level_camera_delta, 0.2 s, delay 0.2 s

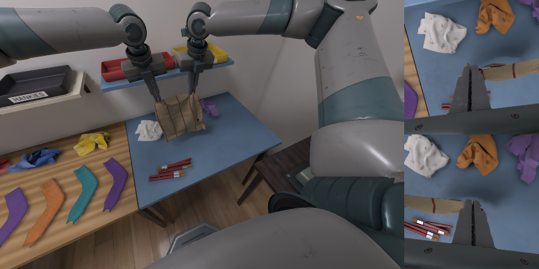R -46 334 546, -16 97 18, 91 7 41, 2. L -188 332 488, -1 97 24, 93 -8 37, 2. Base. Head -23 49. Camera 650, 0 76 65, 100 0 0

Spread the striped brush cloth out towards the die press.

R539508555512500505498 L539509555512500505498 B500500500
